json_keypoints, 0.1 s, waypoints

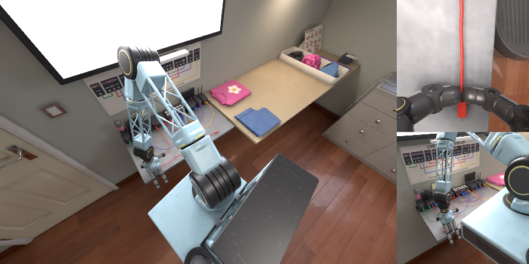R 471 85 4, -2 1 -100, -97 26 2, 0, tips 0 -13 158, 30 118 163, 0 9 160, -30 126 156. Base. Camera -9 151 994, 41 -42 -81, -72 -69 0
{"arm": {"points": [472.5, 84.8, 123.7, 480.2, 82.8, 3.6, 460.8, 88.0, 3.9], "thumb": [0.0, -13.3, 157.9], "index": [30.3, 118.2, 162.7], "middle": [0.0, 9.4, 160.1], "ring": [-30.3, 125.7, 156.0]}, "base": [0.0, 0.0, 0.000]}

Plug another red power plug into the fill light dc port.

{"arm": {"points": [486.5, 73.4, 160.3, 492.9, 71.0, 40.1, 473.5, 76.0, 40.7], "thumb": [0.0, -9.0, 155.9], "index": [30.3, 119.1, 162.2], "middle": [0.0, 3.5, 157.1], "ring": [-30.3, 124.8, 156.1]}, "base": [0.4, 0.0, 0.000]}
